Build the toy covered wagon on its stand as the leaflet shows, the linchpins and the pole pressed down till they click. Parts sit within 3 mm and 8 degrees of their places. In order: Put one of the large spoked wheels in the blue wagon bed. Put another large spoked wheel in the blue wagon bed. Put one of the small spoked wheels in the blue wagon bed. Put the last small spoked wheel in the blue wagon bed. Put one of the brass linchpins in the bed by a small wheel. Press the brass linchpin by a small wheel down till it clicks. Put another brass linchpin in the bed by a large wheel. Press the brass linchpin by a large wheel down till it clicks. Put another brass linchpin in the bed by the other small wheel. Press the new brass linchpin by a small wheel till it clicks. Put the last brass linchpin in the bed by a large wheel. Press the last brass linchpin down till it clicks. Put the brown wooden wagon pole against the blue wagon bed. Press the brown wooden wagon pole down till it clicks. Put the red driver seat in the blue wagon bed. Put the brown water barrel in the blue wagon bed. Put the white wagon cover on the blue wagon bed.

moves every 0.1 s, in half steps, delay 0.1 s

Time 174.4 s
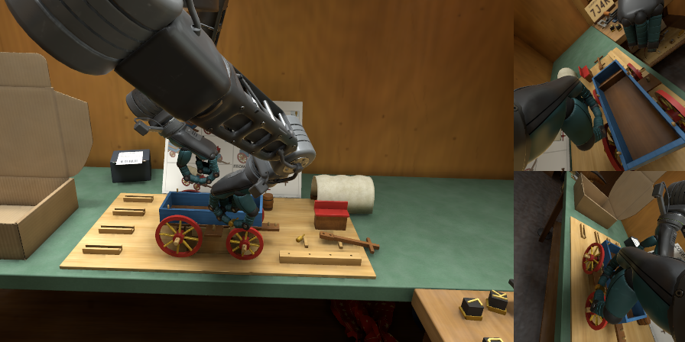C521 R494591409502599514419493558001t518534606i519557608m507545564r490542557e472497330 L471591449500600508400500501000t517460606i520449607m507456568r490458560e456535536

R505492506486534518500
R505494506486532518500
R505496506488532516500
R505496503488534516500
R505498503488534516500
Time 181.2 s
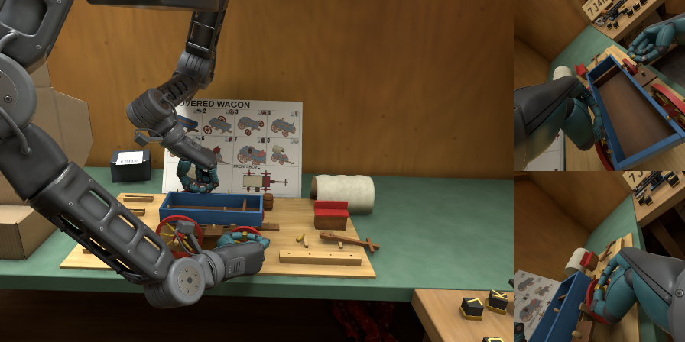C521 R501603416501516599600509498001t518535606i519556608m507545563r490543556e423525361 L471597448500600508400500502000t517460606i520449607m507456568r490458560e456535535

hold
R501500502500500497500e498506513
R501500502502500496500e495508518 Lt501496498i501503499
R500500503502500496500e496508520 Lt502491495i502508496
R500500500500500494500e498506515 Lt502487492i502511493m500500498r500500498
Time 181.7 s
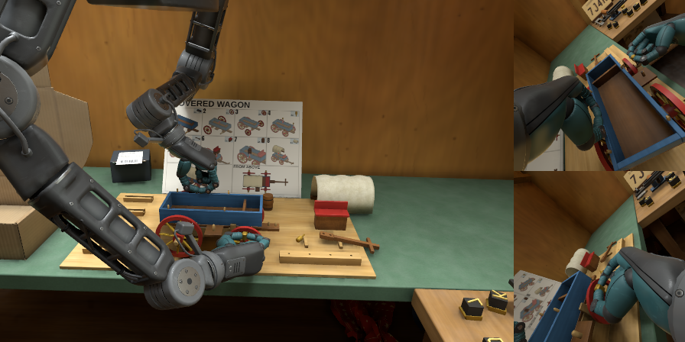C521 R501603416501515599600507498001t518535606i519556608m507545563r490543556e422526364 L471597448500600508400500502000t517460606i520449607m507456568r490458560e456535535

R500500500e498506515 Lt502487492i503512493m500500497r500499497
R501502502500500497500e496508514
R500500500500500497500 Lt502486492m500500497r500499498
Lm500499498r500499498
hold
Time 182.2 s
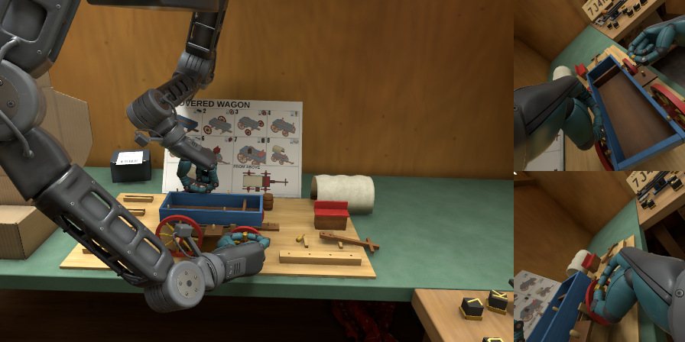C521 R501603416502515599600503498001t518535606i519556608m507545563r490543556e422527367 L471597448500600508400500502000t517460606i519450607m507455564r490457556e456535535

Lt502489493i502510493m500499498r500499498
Lt501494496i501505496m500499497r500499498
R498502501 Lt500499499i500501500r500499498
Re498502510 Lt500500499i501500500m500501501r500501501
R498504501 Lm500502504r500502503
R500506500e499506514 Lm499502505r500502504
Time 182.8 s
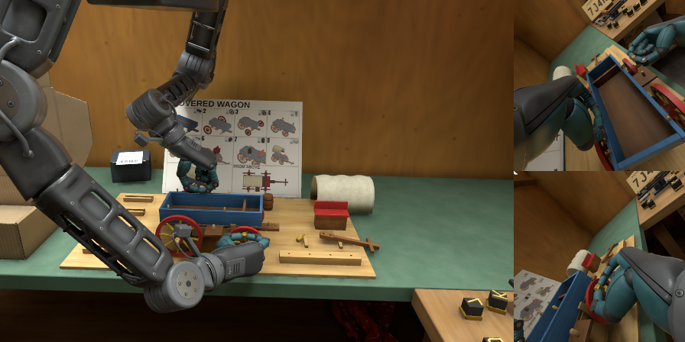C521 R500604417502515599600504498001t518535606i519556608m507545563r490543556e422528368 L471597449500600508400500502000t517461606i520449607m507455563r490457556e456535535

R502508499e502506511 Lm499501504r500501504
R500508500e504506507 Lm500500503
R500508500e507504505 Lm500500502
R500510500
Rt500507497i501492495 Lm500500501r500501501
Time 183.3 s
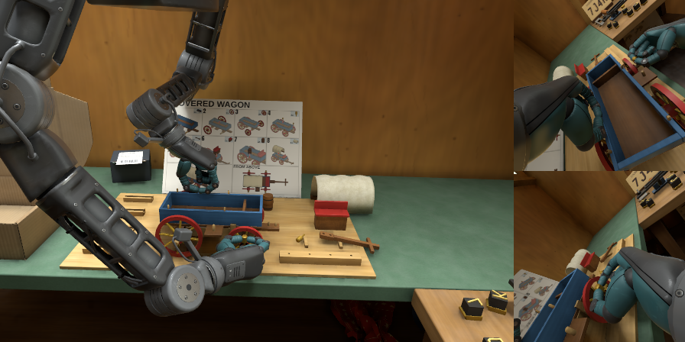C521 R501606416502515599600503498001t519535606i519556608m507545563r490543556e423529370 L471597449500600508400500502000t517461605i520449607m506456567r490458560e456535535

R500500500t499509496i501491494 L500500500
R498496501t499507497i501492495m500501499r500501499
Rt500507497
hold
hold
